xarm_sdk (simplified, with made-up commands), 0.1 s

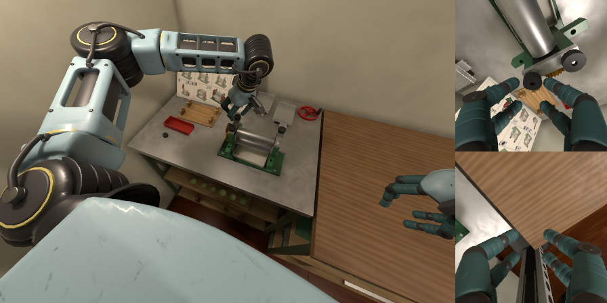R 370 -265 215, 0 0 -100, -51 -86 0, 32, tips 19 -24 131, 19 24 131, -19 24 131, -19 -25 131. L 506 214 182, 14 29 -95, -90 44 -1, 31, tips 19 24 132, 19 -23 131, -19 -20 131, -19 20 131. Base. Head 29 56. Camera 115 33 560, 49 27 -83, 48 -88 0
right.set_servo_cartesian([370.2, -265.3, 214.6, -180.0, -0.2, -30.5])
right.set_gripper_position(247)
right.move_thumb(18.6, -24.3, 130.7)
right.move_index(18.6, 24.3, 130.9)
right.move_middle(-18.6, 24.1, 131.0)
right.move_ring(-18.6, -24.7, 131.4)
left.set_servo_cartesian([506.0, 214.2, 182.1, -179.7, 18.7, -115.8])
left.set_gripper_position(238)
left.move_thumb(18.8, 24.1, 131.6)
left.move_index(18.6, -23.4, 131.1)
left.move_middle(-18.6, -20.4, 130.9)
left.move_ring(-18.6, 20.4, 130.6)
base.move(0.0, 0.0, 0.0)
head.move(28.5, 56.1)

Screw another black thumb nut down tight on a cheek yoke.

right.set_servo_cartesian([370.6, -265.3, 214.5, -180.0, -0.2, -30.5])
right.set_gripper_position(244)
right.move_thumb(18.6, -24.9, 130.6)
right.move_index(18.6, 24.1, 130.9)
right.move_middle(-18.6, 24.7, 130.5)
right.move_ring(-18.6, -25.3, 130.6)
left.set_servo_cartesian([495.7, 214.4, 183.6, -180.1, 19.1, -77.9])
left.set_gripper_position(237)
left.move_thumb(18.8, 23.6, 131.6)
left.move_index(18.6, -23.2, 131.0)
left.move_middle(-18.6, -22.1, 131.2)
left.move_ring(-18.6, 22.3, 131.3)
base.move(-0.1, 0.0, 0.0)
